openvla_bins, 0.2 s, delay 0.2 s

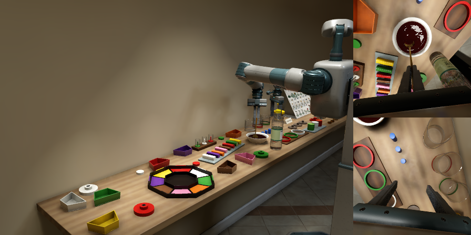R 778 -10 2505, 1 97 25, -25 -24 94, 94. L 550 37 2204, -5 100 -8, 98 4 -21, 6. Base. Camera 764, -1 -97 -26

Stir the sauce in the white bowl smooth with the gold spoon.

128 128 128 128 128 128 188 139 126 136 128 128 128 0 128 128 128
